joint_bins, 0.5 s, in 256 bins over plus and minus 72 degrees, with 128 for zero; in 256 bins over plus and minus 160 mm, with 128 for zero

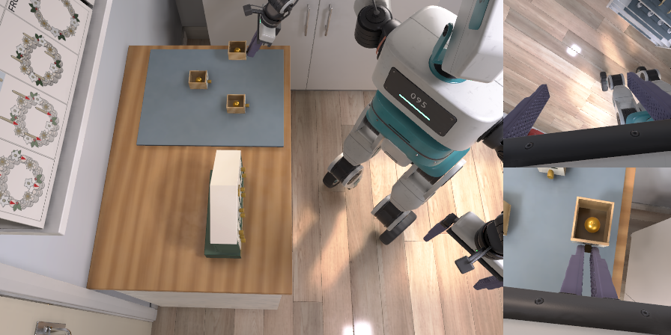R joints 84 133 -96 132 -110 63 -134, 219 -574 925, 28 -25 -93, -67 -74 0, 11. L joints -16 130 39 103 131 -96 35, 376 315 1183, 0 0 -100, 0 -100 0, 128. Torso joints 377. Base. Camera 801 175 2126, -23 -31 -92, -76 65 -3

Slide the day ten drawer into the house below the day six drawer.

125 99 137 140 120 145 168 0 128 128 128 129 128 128 128 255 129 128 128 128
